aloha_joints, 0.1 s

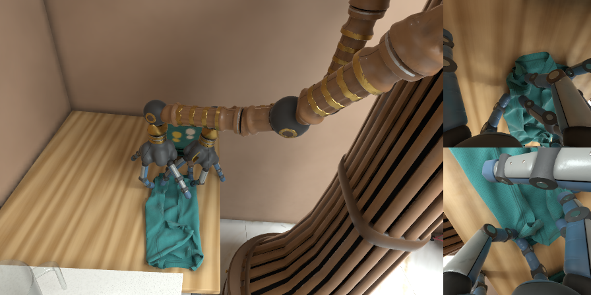R joints -24 -7 5 94 7 -72 78, 516 -68 15, 20 18 -96, 50 -86 -5, 1, tips 0 -12 174, 115 0 177, 0 9 173, -136 -1 166. L joints -56 32 56 58 -30 -81 69, 633 -31 36, -3 6 -100, -53 -84 -4, 51, tips 0 36 179, 146 0 157, 0 -35 179, -146 0 158. Torso joints 625. Camera 410 694 827, 1 -77 -63, -99 -11 12
[-0.985, 0.561, 0.972, 1.014, -0.520, -1.414, 1.206, 0.26, 0.000, 0.036, 0.179, 0.146, 0.000, 0.157, 0.000, -0.035, 0.179, -0.146, 0.000, 0.158, -0.427, -0.121, 0.095, 1.633, 0.118, -1.262, 1.360, 0.00, 0.000, -0.012, 0.174, 0.115, 0.000, 0.177, 0.000, 0.009, 0.173, -0.136, -0.001, 0.166, 0.625]

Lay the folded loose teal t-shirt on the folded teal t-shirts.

[-0.975, 0.562, 0.969, 0.990, -0.521, -1.392, 1.210, 0.26, 0.000, 0.036, 0.179, 0.146, 0.000, 0.157, 0.000, -0.035, 0.179, -0.146, 0.000, 0.158, -0.427, -0.121, 0.095, 1.628, 0.119, -1.249, 1.357, 0.00, 0.000, -0.007, 0.172, 0.116, 0.000, 0.177, 0.000, 0.002, 0.169, -0.129, 0.000, 0.171, 0.625]
